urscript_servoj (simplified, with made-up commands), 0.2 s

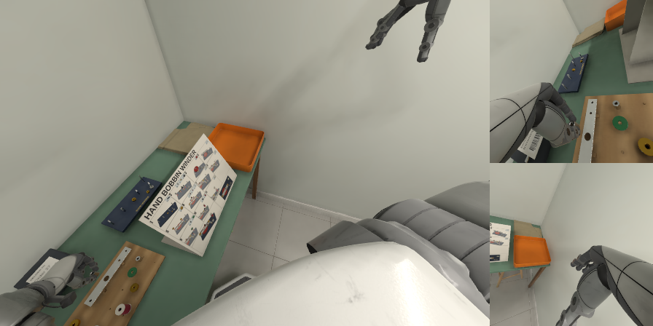R joints -28 92 75 112 101 -98 20, 384 -583 616, 0 0 -100, 100 0 0, 104, tips 9 -10 133, 25 112 135, 7 113 135, -11 113 131. L joints -16 62 -25 133 16 -55 49, 413 374 96, -1 0 -100, -100 10 1, 2, tips 16 -36 134, 18 -62 135, 7 -49 68, -11 -47 61. Torso joints 840. Base. Camera 121 -36 736, 59 -29 -76, -45 -90 0
right: servoj([-0.4830, 1.5985, 1.3035, 1.9592, 1.7593, -1.7064, 0.3475])
right: rq_move(0)
right: set_thumb([0.009, -0.010, 0.133])
right: set_index([0.025, 0.112, 0.135])
right: set_middle([0.007, 0.113, 0.135])
right: set_ring([-0.011, 0.113, 0.131])
left: servoj([-0.2731, 1.0834, -0.4340, 2.3139, 0.2732, -0.9599, 0.8494])
left: rq_move(249)
left: set_thumb([0.016, -0.036, 0.134])
left: set_index([0.018, -0.062, 0.135])
left: set_middle([0.007, -0.049, 0.068])
left: set_ring([-0.011, -0.047, 0.061])
set_torso([0.840])
set_base([0.000, 0.000, 0.0000])

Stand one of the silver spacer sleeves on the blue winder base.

right: servoj([-0.4825, 1.5987, 1.3053, 1.9580, 1.7605, -1.7086, 0.3475])
left: servoj([-0.1068, 1.0796, -0.4850, 2.2301, 0.3685, -0.9704, 0.8127])
left: rq_move(255)
left: set_thumb([0.017, -0.050, 0.130])
left: set_index([0.020, -0.049, 0.130])
left: set_ring([-0.011, -0.046, 0.061])
set_base([0.000, 0.000, -0.0003])
